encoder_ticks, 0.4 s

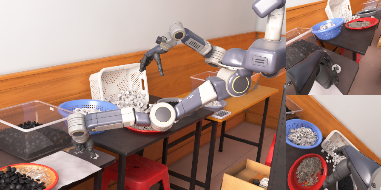R joints 4 89 -62 74 46 -99 57, 577 25 279, 0 0 -100, 100 0 0, 96, tips 15 -12 123, 21 106 124, 4 106 125, -13 107 122, -28 104 102. L joints 52 68 -35 14 77 -91 -75, 519 484 18, -15 -35 -93, -83 56 -7, 8, tips 18 -30 107, 18 -63 108, 7 -44 71, -10 -41 63, -22 -39 57. Torso joints 426. Camera -501 1616 717, 55 -79 -28, -81 -59 7
2090,3063,1339,2889,2577,926,2698,96,15,-12,123,21,106,124,4,106,125,-13,107,122,-28,104,102,2639,2817,1648,2211,2929,1013,1197,8,18,-30,107,18,-63,108,7,-44,71,-10,-41,63,-22,-39,57,426

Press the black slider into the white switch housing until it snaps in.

2090,3063,1339,2889,2577,926,2698,96,15,-12,123,21,106,124,4,106,125,-13,107,122,-28,104,102,2739,2694,1648,2502,2891,1067,1390,2,18,-35,107,18,-58,108,6,-44,74,-10,-40,66,-21,-40,59,426
